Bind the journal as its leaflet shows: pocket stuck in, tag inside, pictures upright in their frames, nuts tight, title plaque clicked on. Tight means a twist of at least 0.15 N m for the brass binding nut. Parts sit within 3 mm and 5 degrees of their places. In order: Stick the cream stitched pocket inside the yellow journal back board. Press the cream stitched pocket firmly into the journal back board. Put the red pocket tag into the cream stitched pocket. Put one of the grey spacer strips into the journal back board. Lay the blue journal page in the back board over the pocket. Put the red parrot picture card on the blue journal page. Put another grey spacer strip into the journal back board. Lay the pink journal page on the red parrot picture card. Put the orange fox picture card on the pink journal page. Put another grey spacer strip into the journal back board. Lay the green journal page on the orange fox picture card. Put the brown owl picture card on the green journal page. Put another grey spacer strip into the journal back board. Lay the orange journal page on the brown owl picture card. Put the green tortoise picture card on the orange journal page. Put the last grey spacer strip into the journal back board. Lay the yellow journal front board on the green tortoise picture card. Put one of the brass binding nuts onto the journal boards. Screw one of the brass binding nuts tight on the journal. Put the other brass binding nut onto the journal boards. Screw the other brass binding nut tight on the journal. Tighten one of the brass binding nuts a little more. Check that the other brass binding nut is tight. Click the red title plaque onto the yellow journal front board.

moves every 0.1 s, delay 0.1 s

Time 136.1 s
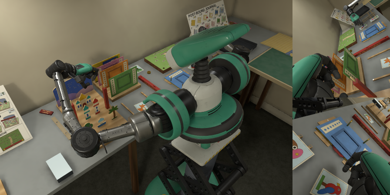C543 R582740590500600500441500419039t515510616i516584616m506544574r490540566l479539560e630689540 L433683473515597521443526422017t517476607i517431608m506457574r490459566l479461560e445673378

R500516500
R500510499
R500506500
R500504500
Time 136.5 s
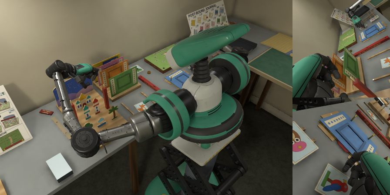C543 R582746591500600500441500419039t515510615i516584616m506544574r490540566l479539560e629691540 L433682473515597521443526422017t517476607i517431608m506457574r490459566l479461560e445673378

hold
Ri499500500
hold
Rt499499500
R500505500t501505492i501494492
R500507500t501511491i501489491
